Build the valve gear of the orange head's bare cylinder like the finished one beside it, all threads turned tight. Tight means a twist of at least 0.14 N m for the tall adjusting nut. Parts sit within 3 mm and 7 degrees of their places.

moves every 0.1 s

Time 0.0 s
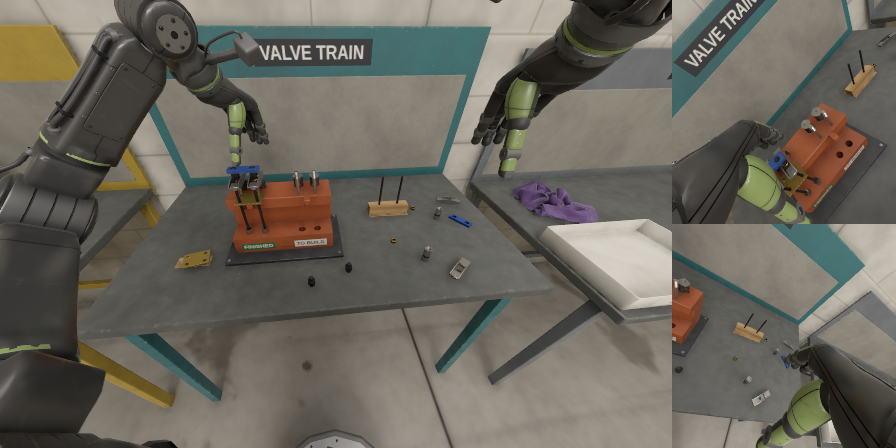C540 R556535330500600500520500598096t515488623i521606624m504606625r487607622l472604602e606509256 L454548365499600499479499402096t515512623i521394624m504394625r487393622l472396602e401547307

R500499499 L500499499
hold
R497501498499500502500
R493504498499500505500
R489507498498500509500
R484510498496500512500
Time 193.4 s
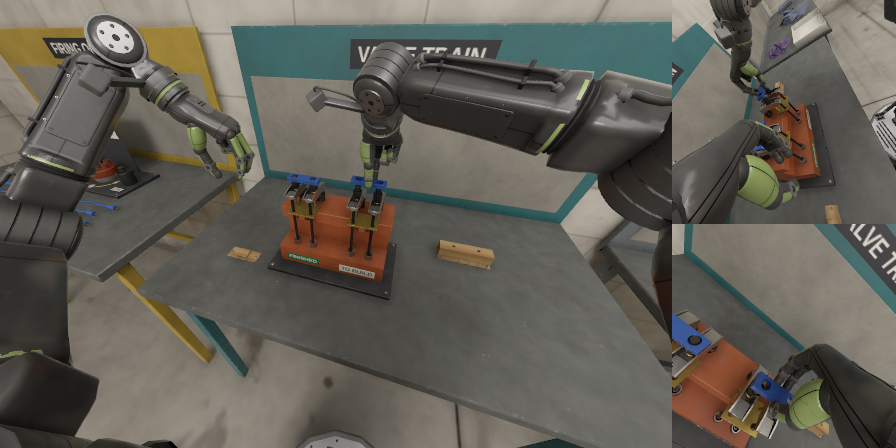C540 R518563360503600498526501597019t515528625i524563625m506562626r490543556l478542551e572521288 L444555352499600500400499495028t515475624i524432625m506431625r490460566l479461559e395552303

R501504498
R501505498
R501504498
R501502499
hold
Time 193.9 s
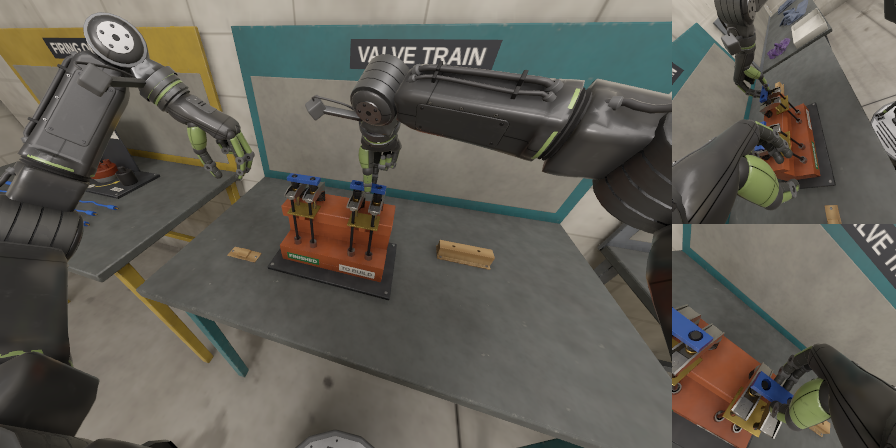C540 R518566360503600498526501596019t515528625i524563625m506562626r490543556l478542551e572522289 L444555352499600500400499495028t515475624i524432625m506431625r490460566l479461559e395552303

hold
R501498498
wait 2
R501500498
R501501498501499500500
R501503498
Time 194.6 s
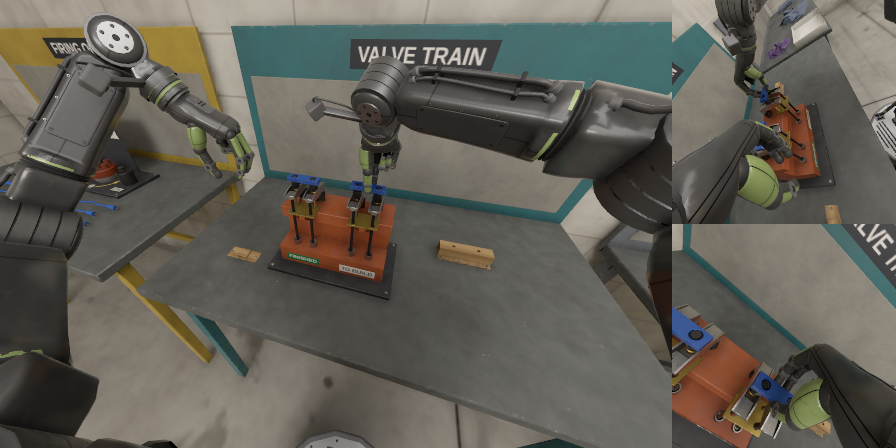C540 R518566359503600498526501597019t515528625i524563625m506562626r490543556l478542551e572522289 L444555352499600500400499495028t515475624i524432625m506431625r490460566l479461559e395552303

R500503498
R500502498
hold
hold
hold
Rt501507498i499497499m500496498
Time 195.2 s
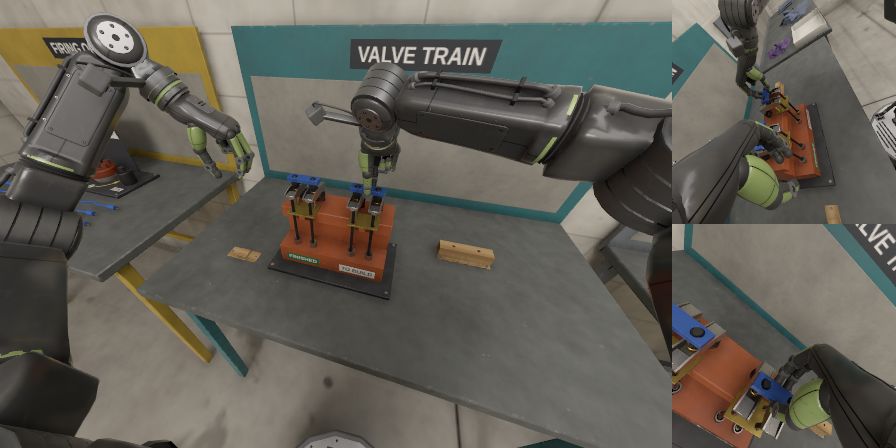C540 R518568359504600499525501597019t515528625i524563625m506562626r490543556l478542551e573522289 L444555352499600500400499495028t515475624i524432625m506431625r490460566l479461559e395552303

R501497498t500499500i500499500m500499500
R501495499t500498500i500502500m500502500
R501492498t500496500i500504500m500504500
R502486497t500493500i500509500m500510500r500499502l500499501
R506482494500499500500t500495500i500506500m500508500r500497503l501497503
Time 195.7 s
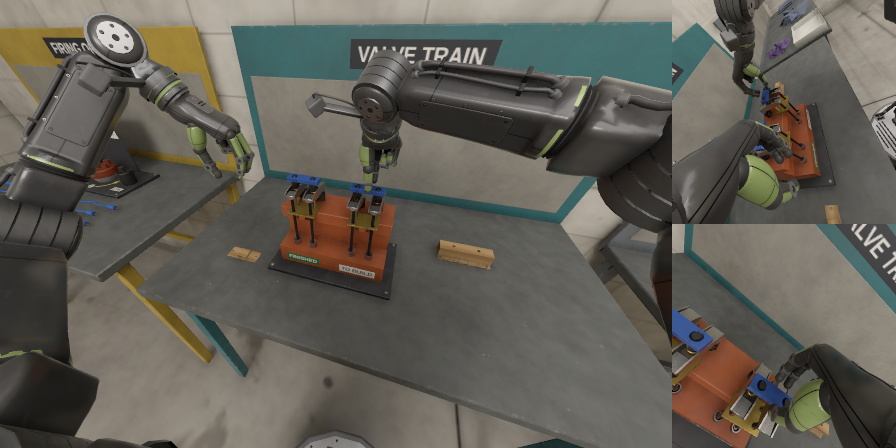C540 R518563359504600499525501597032t515523625i524570625m506569626r490542557l478541551e572521288 L444555352499600500400499495028t515475624i524432625m506431625r490460566l479461559e395552303

R518484483500497500500t500497500r500498506l500499504
R530488472500494500500t500500499m500501499r500499504l500499503e537492482
R537490467500493501500r500500503l500500506e545494476
R537491465500492501500t500501500r500500502
R536491465499492501500r500500502l501499504
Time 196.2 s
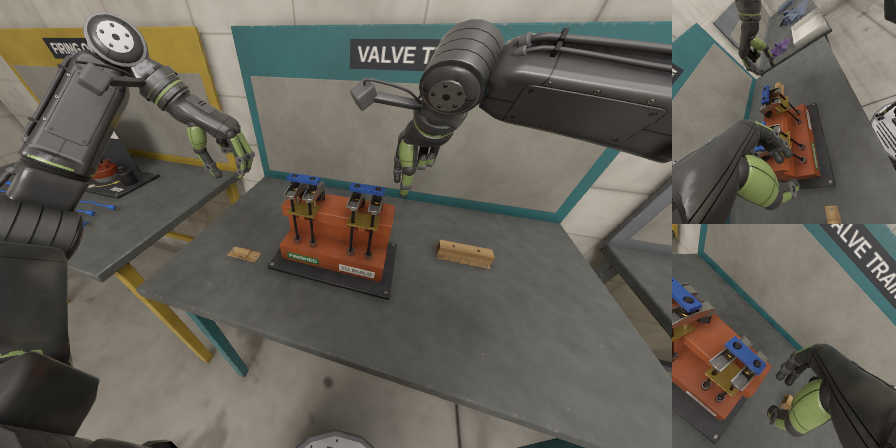C540 R534558344503600499513501599035t515522624i524571625m506572625r490541562l478539559e591518278 L444555352499600500400499495028t515475624i524432625m506431625r490460566l479461559e395552303

R536491466499492500500r500500502l501500501
R537492466499493500500r500500502l501500501
R536492467499493500500r500500502e536507466
R534492468499493501500r500500502
R531492471499493501500
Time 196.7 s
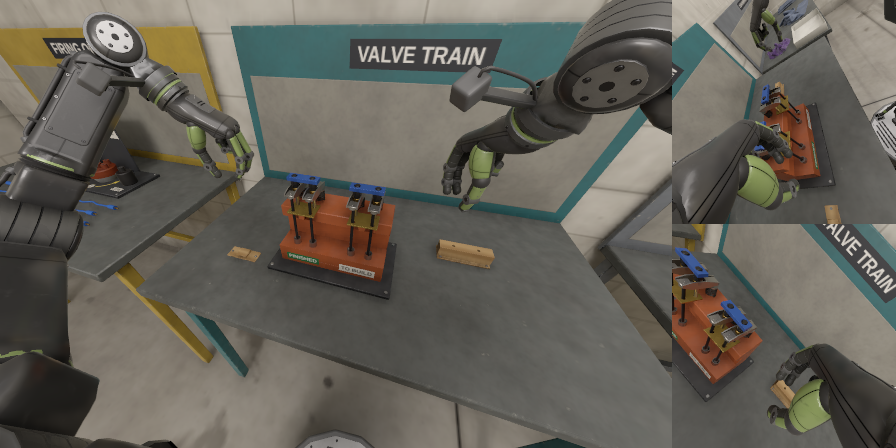C540 R553554327501600498500502600034t515522625i524571625m506572625r490540565l479539560e612522261 L444555352499600500400499495028t515475624i524432625m506431625r490460566l479461559e395552303

R524494478500495500500
R515496486500497500500
R506498494
hold
hold
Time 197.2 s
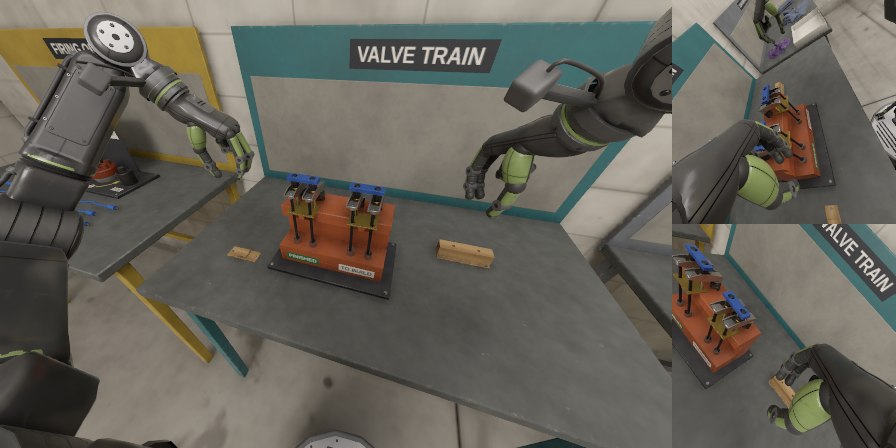C540 R558553322501600498496502600034t515522625i524571625m506572625r490540566l479539560e618525253 L444555352499600500400499495028t515475624i524432625m506431625r490460566l479461559e395552303

hold
hold
hold
R500499498
hold
